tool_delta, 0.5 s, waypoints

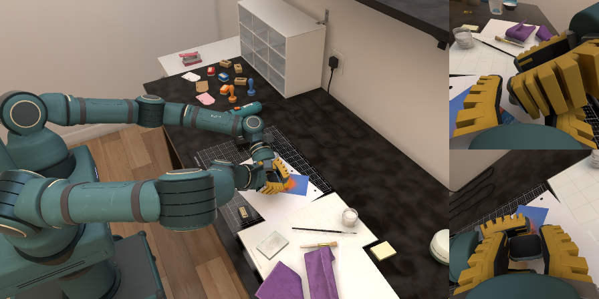R 73 786 748, 74 54 40, 25 33 -91, 39. L 70 809 757, 24 33 -91, -97 0 -25, 53. Camera 1631, -6 66 75, 100 9 0

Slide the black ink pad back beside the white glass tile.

R521513499493501500495 L501501467500500500499
